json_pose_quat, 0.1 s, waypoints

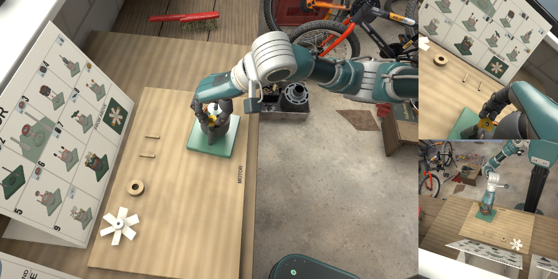R 513 -150 136, 0 1 -100, 99 13 0, 15, tips 14 32 124, 24 59 125, 6 65 125, -10 42 56, -22 42 51. Camera 365 280 721, 19 -53 -83, -93 -37 3
{"arm": {"position": [0.513, -0.150, 0.136], "rotation": [0.005, -0.659, -0.752, -0.004], "gripper": 0.015, "thumb": [0.014, 0.032, 0.124], "index": [0.024, 0.059, 0.125], "middle": [0.006, 0.065, 0.125], "ring": [-0.010, 0.042, 0.056], "little": [-0.022, 0.042, 0.051]}}

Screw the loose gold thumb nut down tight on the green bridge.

{"arm": {"position": [0.513, -0.154, 0.136], "rotation": [0.005, -0.664, -0.748, -0.004], "gripper": 0.000, "thumb": [0.019, 0.057, 0.113], "index": [0.021, 0.046, 0.119], "middle": [0.005, 0.048, 0.118], "little": [-0.021, 0.041, 0.051]}}
